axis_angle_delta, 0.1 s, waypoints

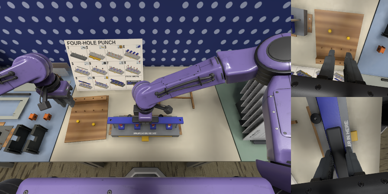R 369 0 137, 0 0 -100, -100 0 0, 30. L 411 326 218, 0 0 -100, 0 100 0, 23. Base. Head 0 57. Camera 120 0 718, 54 0 -84, 0 -100 0

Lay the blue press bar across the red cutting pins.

right position: 0.0 0.0 -1.5; gripper: 0.1
left position: 0.0 0.0 0.0; rotation: -0.75 -0.56 0.35 0.1
base: 0.0 0.0 0.0
head: 0.6 -0.5
